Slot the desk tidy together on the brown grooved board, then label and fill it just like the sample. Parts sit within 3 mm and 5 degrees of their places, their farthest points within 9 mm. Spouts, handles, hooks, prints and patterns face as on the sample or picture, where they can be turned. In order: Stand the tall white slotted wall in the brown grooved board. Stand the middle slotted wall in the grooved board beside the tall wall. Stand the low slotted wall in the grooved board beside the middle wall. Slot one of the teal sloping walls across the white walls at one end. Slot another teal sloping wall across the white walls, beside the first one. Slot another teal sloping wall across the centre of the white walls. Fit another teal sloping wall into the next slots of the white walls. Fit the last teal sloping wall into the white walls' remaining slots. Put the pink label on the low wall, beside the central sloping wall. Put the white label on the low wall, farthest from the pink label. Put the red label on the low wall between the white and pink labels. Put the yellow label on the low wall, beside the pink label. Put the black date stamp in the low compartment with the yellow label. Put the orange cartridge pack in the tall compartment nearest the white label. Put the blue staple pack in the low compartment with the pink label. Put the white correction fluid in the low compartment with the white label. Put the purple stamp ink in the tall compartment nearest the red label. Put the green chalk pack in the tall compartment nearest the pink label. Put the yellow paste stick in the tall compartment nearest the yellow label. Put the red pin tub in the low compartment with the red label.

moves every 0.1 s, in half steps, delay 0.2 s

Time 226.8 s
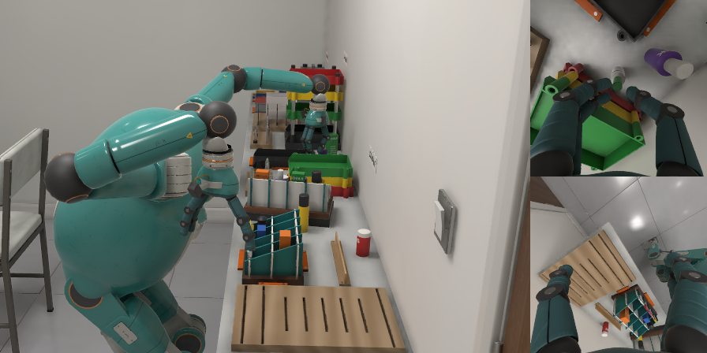C519 R482633549500600500413500550126t500425645i512574646m488574646e413602542 L551668811497600498582503557020t500519645i512482646m488482646e479603802

L499514502
hold
hold
Lt500496500i500503500m500504500
Lt500495500i500504500
Lt500495500i500504500m500504500
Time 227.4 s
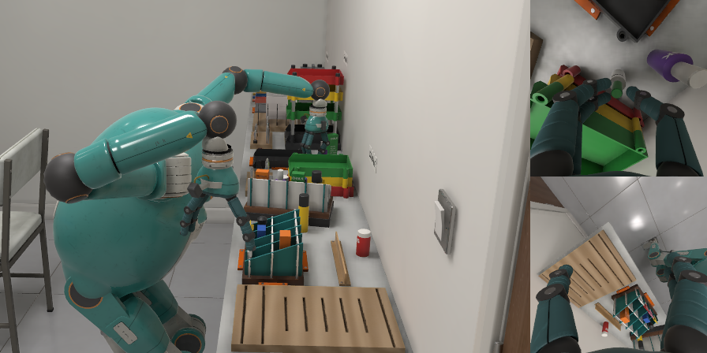C519 R482633549500600500413500550126t500425645i512574646m488574646e413602542 L551672811497600498582503557020t500519645i512482646m488482646e479604802

Lt500495500i500504500m500504500
Lt500495500i500504500m500504500
Lt500495500i500504500m500504500
Lt500500499i500504500m500500501
Lt500498499i500501500m500502500
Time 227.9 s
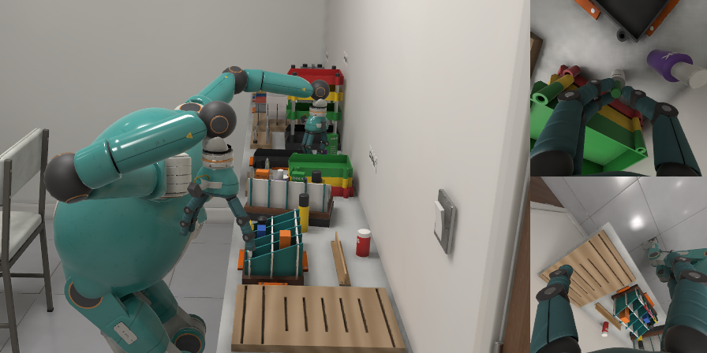C519 R482633549500600500413500550126t500425645i512574646m488574646e413602542 L551671811497600498582503557008t500512646i512487647m488487647e479604802

Lt500494497i500503498m500505498
Lt500490497i500505498m500507497
Lt500493497i500504498m500505497
L500494500t500493498m500505498
L501486498i500505498
